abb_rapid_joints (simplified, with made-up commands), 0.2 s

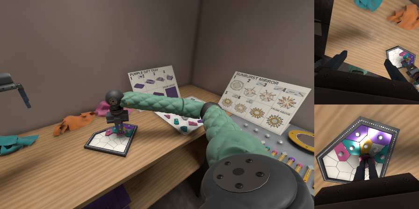R joints 54 62 -52 116 -103 101 83, 677 -368 45, 0 1 -100, -58 -81 0, 11. L joints 105 25 -89 92 -77 96 -112, 788 -9 295, 0 0 -100, 0 -100 0, 110. Torso joints 545. Base. Camera 124 -70 550, 59 -64 -49, -74 -68 1
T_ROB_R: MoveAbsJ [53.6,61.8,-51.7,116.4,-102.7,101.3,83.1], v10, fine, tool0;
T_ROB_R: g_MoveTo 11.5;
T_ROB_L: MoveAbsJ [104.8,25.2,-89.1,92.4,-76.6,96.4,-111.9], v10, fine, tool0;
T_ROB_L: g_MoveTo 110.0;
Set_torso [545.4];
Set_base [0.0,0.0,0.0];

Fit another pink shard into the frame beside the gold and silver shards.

T_ROB_R: MoveAbsJ [52.9,61.8,-52.1,116.3,-103.4,100.4,83.0], v60, fine, tool0;
T_ROB_R: g_MoveTo 0.5;
Set_base [0.0,-0.1,0.0];
